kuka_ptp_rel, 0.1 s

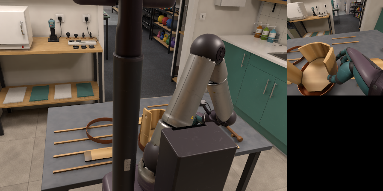R joints 60 28 -9 119 71 65 -87, 351 -226 110, 23 63 -74, 95 -32 2, 37, tips 15 10 124, 15 77 125, 6 45 63, -10 43 56, -22 42 51. Torso joints 669. Base. Camera -422 251 729, 83 -30 -47, -31 -95 7

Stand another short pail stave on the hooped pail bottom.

PTP_REL {A1 0.10, A2 0.25, A3 0.08, A4 0.15, A5 0.49, A6 -0.27, A7 -0.56}
GRIP(21.9)
